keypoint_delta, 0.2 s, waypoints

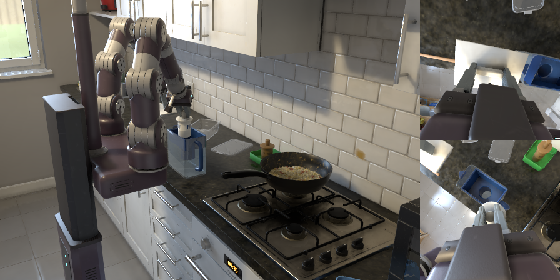R -106 498 1667, 15 81 56, 97 -1 -25, 21. L -227 546 1964, 20 97 13, 53 1 -85, 59. Base. Camera 803, 0 35 94, 100 0 0

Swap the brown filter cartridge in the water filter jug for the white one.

R489500510513500497472500509 L500500499495499509506499493 B500500500
